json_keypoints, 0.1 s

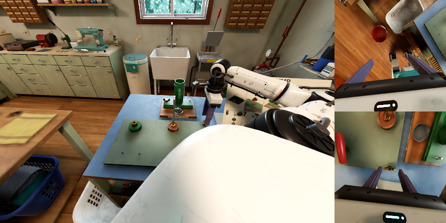R 218 -561 62, 0 0 -100, 51 -86 0, 62. L 338 158 289, 0 0 -100, 0 -100 0, 128. Base. Head -55 40. Camera 119 -70 493, 44 -62 -64, -82 -58 0
{"right": {"points": [217.6, -560.5, 182.2, 197.1, -525.8, 62.0, 239.1, -595.8, 62.4]}, "left": {"points": [337.5, 158.7, 408.5, 337.7, 84.5, 288.7, 337.3, 232.5, 288.4]}, "base": [0.0, 0.0, 0.000], "head": [-0.957, 0.701]}

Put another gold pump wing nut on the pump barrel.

{"right": {"points": [214.7, -560.1, 179.3, 194.0, -525.6, 59.1, 236.3, -595.5, 59.6]}, "left": {"points": [337.6, 158.8, 408.1, 337.8, 84.5, 288.3, 337.4, 232.5, 287.9]}, "base": [-0.2, 0.1, 0.000]}
